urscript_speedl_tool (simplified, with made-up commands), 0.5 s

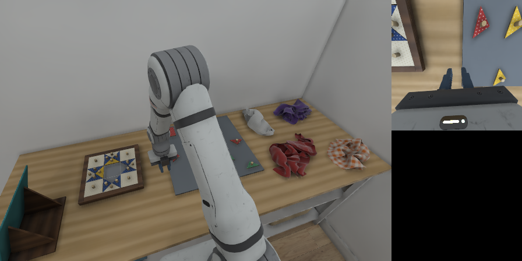R -137 699 495, 0 100 0, 93 0 37, 22. Base. Camera 1577, 0 68 73, 100 0 0

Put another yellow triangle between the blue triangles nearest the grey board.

speedl(in_tool([-0.094, 0.206, 0.020, 0.00, 0.00, 0.00]), a=5)
rq_move(205)
set_base([0.000, 0.000, 0.000])
